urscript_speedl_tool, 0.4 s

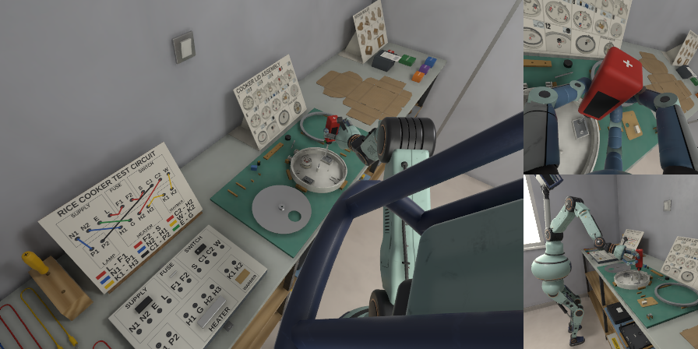R 325 771 953, -25 37 90, 96 0 27, 35, tips 0 -36 147, 13 16 142, -12 16 142. Base. Camera 967, 3 74 67, 100 -4 0

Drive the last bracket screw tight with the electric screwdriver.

speedl(in_tool([0.016, 0.001, -0.002, 0.16, 0.01, -0.07]), a=5)
rq_move(219)
set_thumb([0.000, 0.003, 0.001])
set_index([0.000, 0.000, 0.000])
set_middle([-0.001, -0.003, -0.001])
set_base([0.000, 0.000, 0.000])
